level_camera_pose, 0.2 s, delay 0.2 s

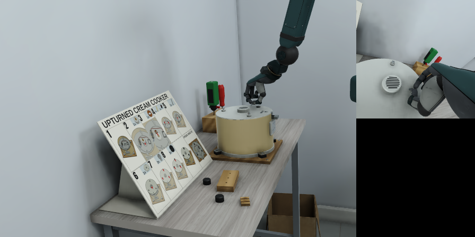R 252 332 1392, -23 97 -4, -47 -8 88, 0, tips 18 36 106, 19 55 108, 7 44 67. Base. Camera 499, -2 25 97, 100 10 0
R563583598477597496453492588000t500500500i500500500m500500500 B500500500

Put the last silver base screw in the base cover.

R564583599488599501441492580000t500502499i500498499
